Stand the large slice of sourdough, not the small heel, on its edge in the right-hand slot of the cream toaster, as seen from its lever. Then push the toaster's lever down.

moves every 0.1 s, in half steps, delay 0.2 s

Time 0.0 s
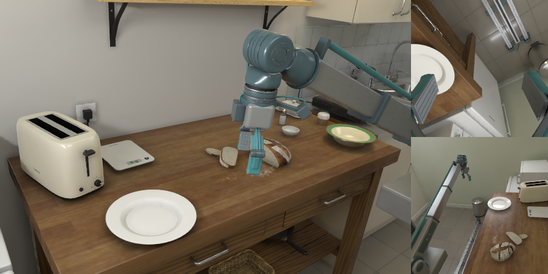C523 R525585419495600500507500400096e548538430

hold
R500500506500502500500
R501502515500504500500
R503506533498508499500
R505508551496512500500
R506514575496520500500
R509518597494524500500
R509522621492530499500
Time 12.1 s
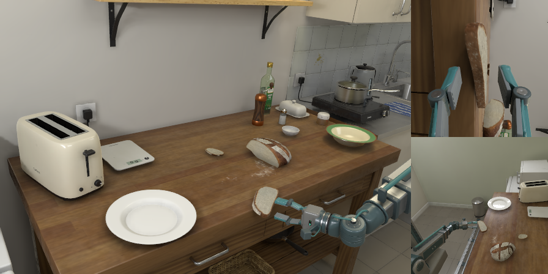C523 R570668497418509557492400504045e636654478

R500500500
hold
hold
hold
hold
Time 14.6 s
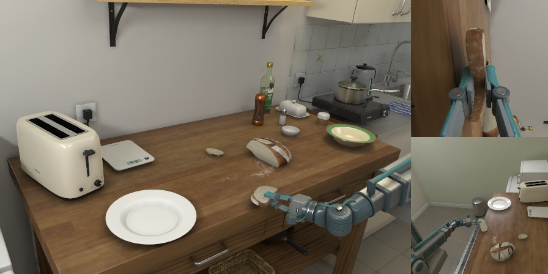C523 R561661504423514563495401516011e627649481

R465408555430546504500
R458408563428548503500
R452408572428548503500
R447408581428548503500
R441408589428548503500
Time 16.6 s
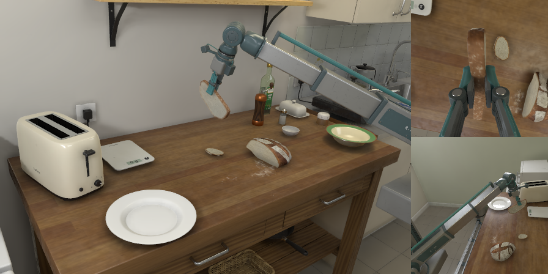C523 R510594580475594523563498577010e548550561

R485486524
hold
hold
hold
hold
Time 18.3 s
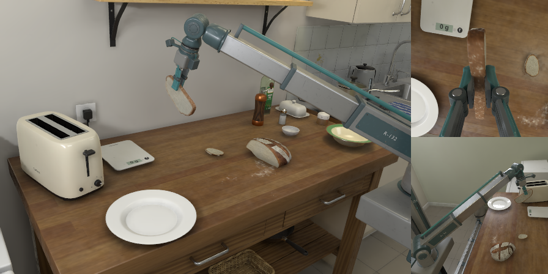C523 R477590567475594521564500577010e517545552

B499569500
B500567500
B500563501
B500559501
B500554500
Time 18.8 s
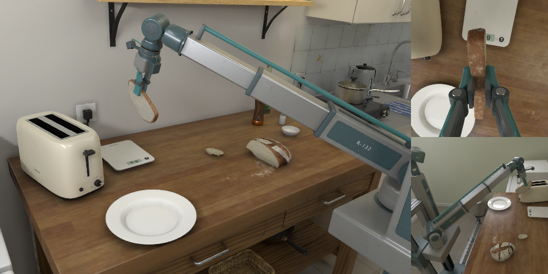C523 R446590545475594521564500577010e486545530

B499547500
B499539500
B500530500
B501521500
B500511500
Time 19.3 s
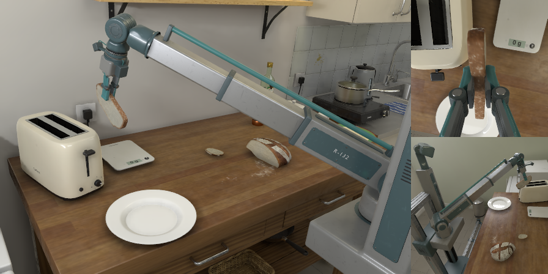C523 R425590530475594521564500577010e464545514

hold
hold
hold
hold
hold
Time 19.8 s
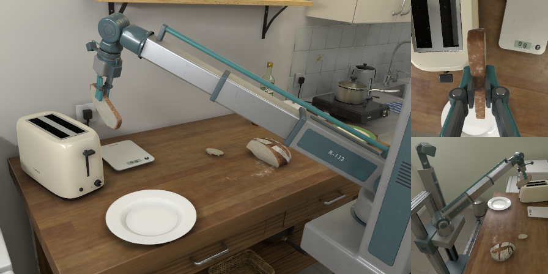C523 R422589528475594521564500577010e459545511

hold
hold
hold
hold
hold
R488500504
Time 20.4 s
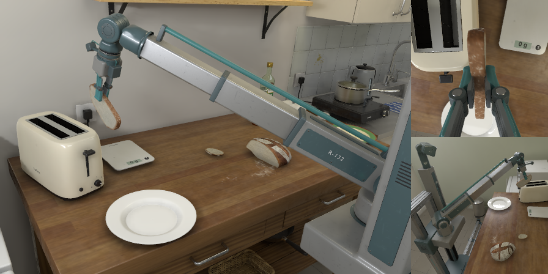C523 R422590528475594521564500577010e459545511

R474500507
R447502517498498499500
R421502522496496500500
R397502530494496500500
R382504536494496500500
R378506536494496500500
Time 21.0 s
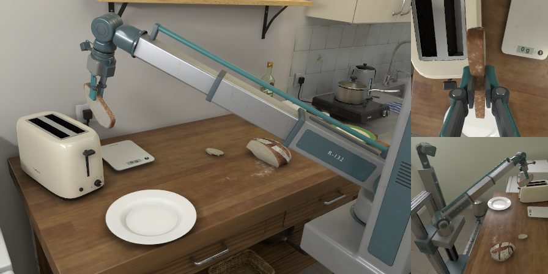C523 R416590530475595520564500577010e453545513

R383510534494496500500
R404514529
R425522524497498501500
R452536514
R471546509
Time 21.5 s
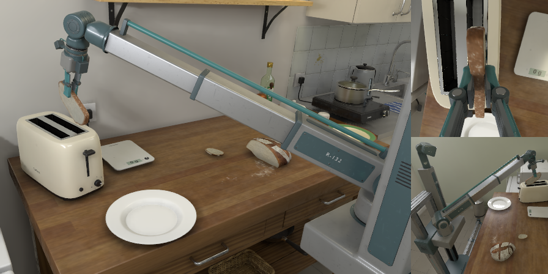C523 R393591536475596516562503579010e431545522

R486558503
R496568500
R500576500
R500576500
R500570500
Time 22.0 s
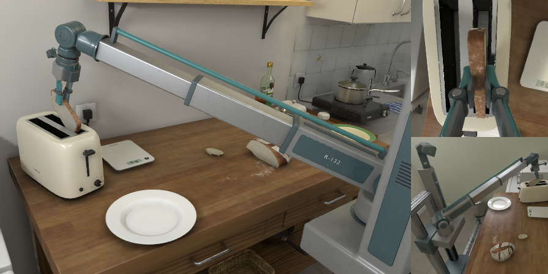C523 R387600538474595515561504579010e425553524

R500562500
R500544500
R500528500
hold
hold
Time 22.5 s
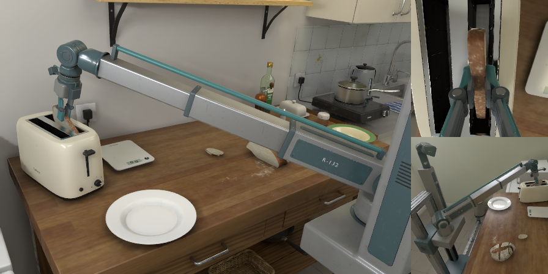C523 R387614538474595515561504579010e425566524

hold
hold
R501502498500500500518
hold
hold
R500500500
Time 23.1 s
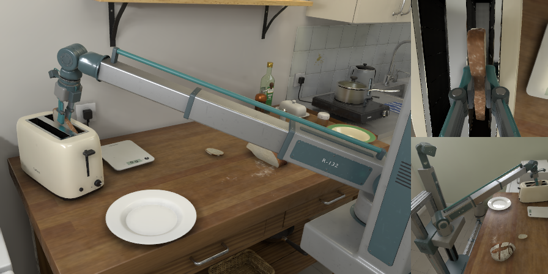C523 R387616538474595515561504579012e425567524

hold
hold
R506494496
R512490490500500500472
R526484476
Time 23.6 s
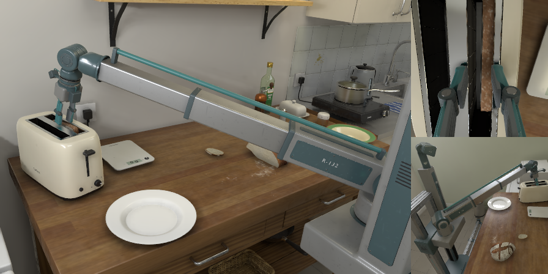C523 R387616538474595515561504579028e425567524

R541482460
R554482439502502501500
R566484424506502502500
R574488410508504503500
R579494401508504503500
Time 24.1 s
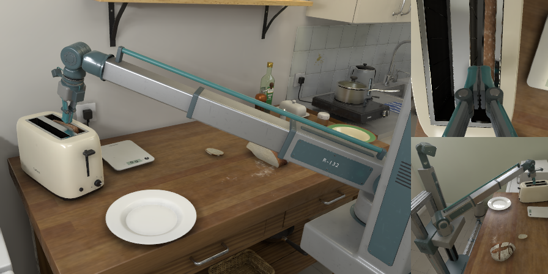C523 R392613533474595515561504579000e430565519

R579502401508506503500
R578510405508504503500
R571522417506504502500
R562534429
R549544448502502501500
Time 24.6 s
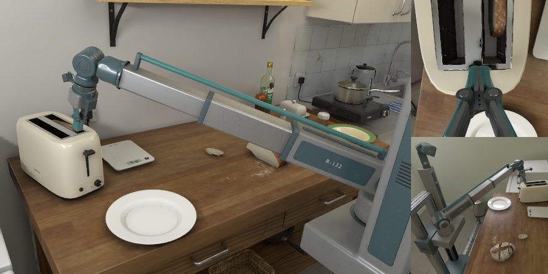C523 R407612514473594521564501577000e446566499

R535548464
R520542480
R512530490
R506518496
hold
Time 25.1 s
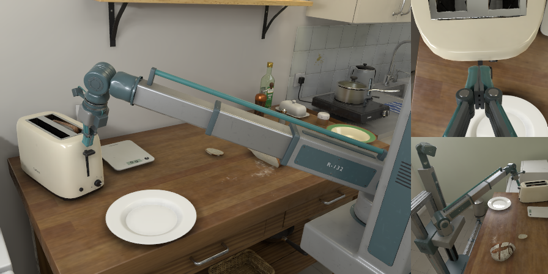C523 R416620504472593523564500576000e456573489

hold
hold
hold
R500506500
R498514499
R498530499
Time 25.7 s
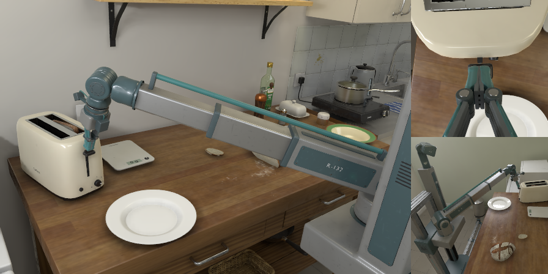C523 R417622503472593523565500576000e457575488

R500544500
R500560500
R500574500
R500582500501500498500
R500584500
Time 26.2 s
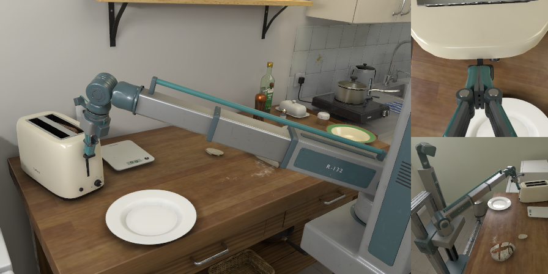C523 R417627503472593523564501576000e457580488

R500582500
R500578500
R500566500
R500552500
hold
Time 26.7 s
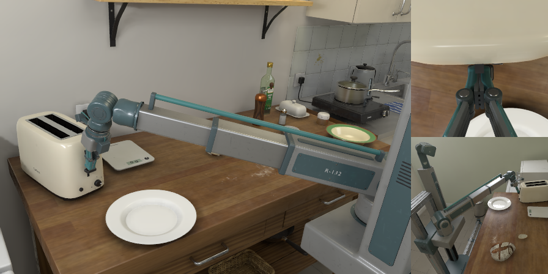C523 R417640503472593524565500576000e457591488

hold
hold
R501516498
R503506497499500497540
R512486492499500497540
R524464481499500497540
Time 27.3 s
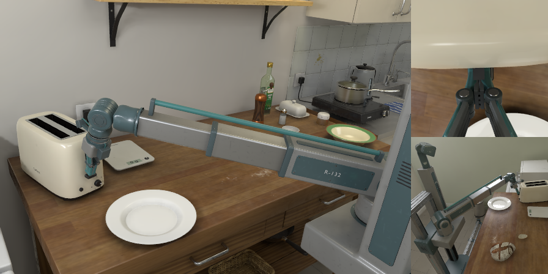C523 R417644503472593524564500576000e457595488

R540440466498500499540
R555420456500500500540
R564416449500500500540
R564422447500500500540
R553436455500500500540
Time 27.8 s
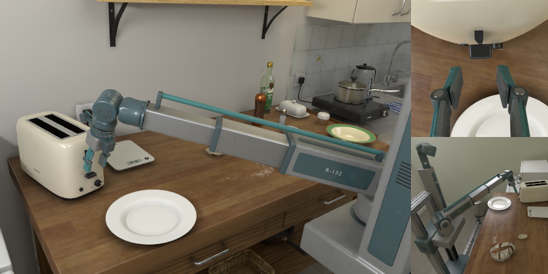C523 R423635498472593523564500576042e462588484

R540454466500500500540
R522472480500500500535
hold
hold
hold
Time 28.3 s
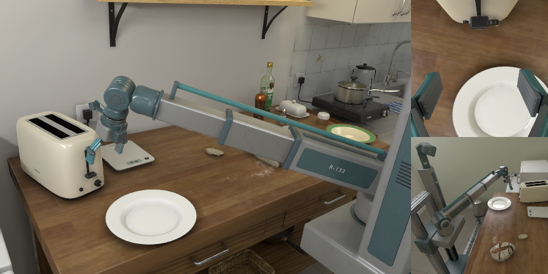C523 R432624491472593523564500577093e472578477

hold
hold
hold
hold
hold
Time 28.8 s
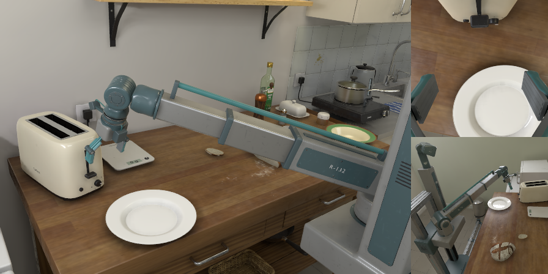C523 R432624490472593523564500577096e472577477

hold
hold
hold
hold
hold
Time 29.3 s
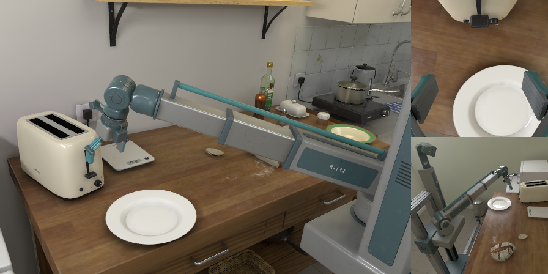C523 R432624490472593523564500577096e472577477

done
